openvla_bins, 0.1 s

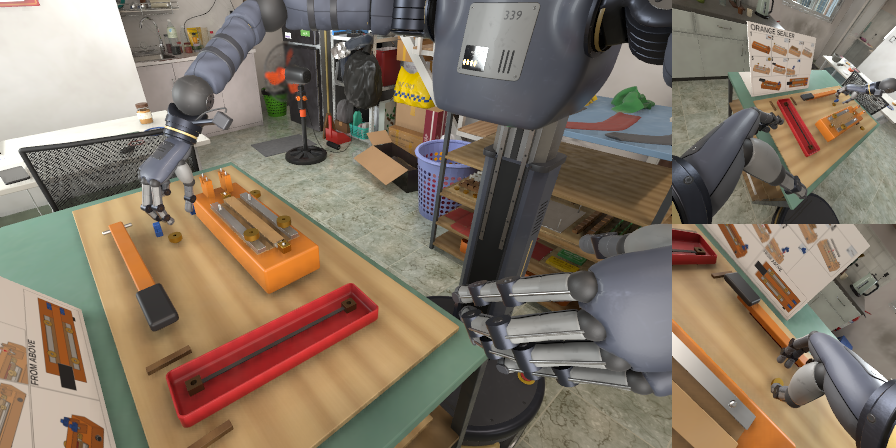R -309 -24 703, 4 84 55, -59 46 -66, 32, tips 14 23 124, 24 70 125, 6 70 125, -10 40 66, -21 39 60. L 153 37 277, -17 5 98, 92 -36 18, 96, tips 15 12 123, 21 -106 124, 4 -106 125, -13 -107 122, -28 -104 102. Base. Camera 441, -3 -84 -54

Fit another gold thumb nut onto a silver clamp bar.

123 132 134 127 115 120 85 128 128 128 128 128 128 128 128 128 128 128 128 128 128 128 128 128 128 128 128 128 255 128 128 128 128 128 128 128 128 128 128 128 128 128 128 128 128 128 128
